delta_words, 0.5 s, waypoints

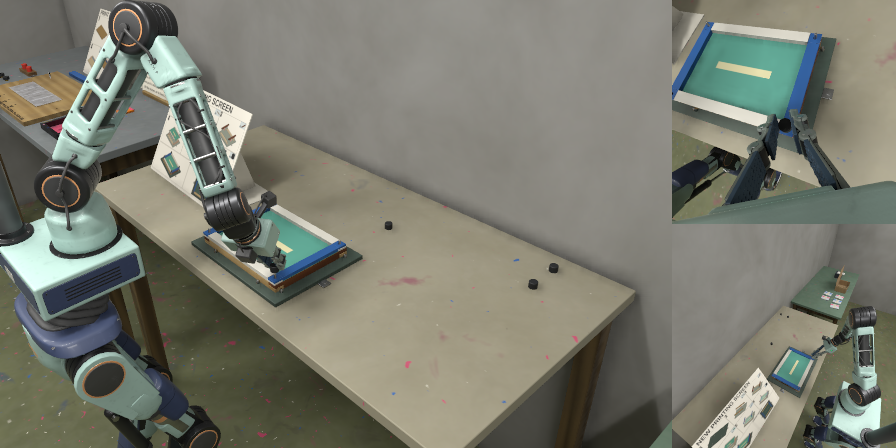R -168 789 1141, 18 81 56, 95 1 -31, 20. Base. Camera 879, -2 52 85, 100 4 0

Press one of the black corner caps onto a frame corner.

R left 1 down 5 tipaway 0 close 20 B500500500
